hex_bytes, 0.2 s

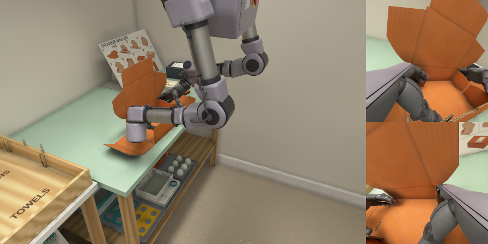R -86 638 1134, -23 61 -76, -83 28 48, 96, tips 15 -38 106, 29 132 104, 5 133 106, -19 133 102, -45 125 81. L -162 637 982, 47 57 67, 82 0 -57, 83, tips 15 1 125, 25 -98 125, 5 -96 125, -15 -97 122, -38 -95 106. Base. Camera 1430, 0 53 84, 100 1 0

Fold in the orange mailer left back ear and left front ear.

8008008008008008000008008008008008008008008008008008008008008008008008008008008008000008038517E97FD7DC8058007B87F97FC7D18017F47E67EF800800800
